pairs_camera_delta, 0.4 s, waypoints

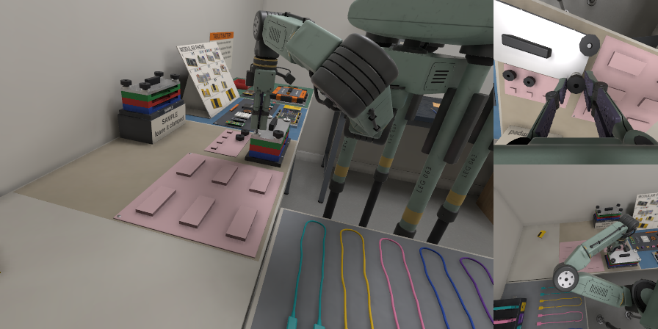R 33 -126 809, -9 88 46, 4 46 -89, 29. Base. Camera 381, 9 -88 -46

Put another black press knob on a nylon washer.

position x=-3 y=+5 z=+2 rotation rx=+0.0 ry=+0.0 rz=+0.0 grip=-5 | base forward=+0 left=+0 turn_left=+0.0
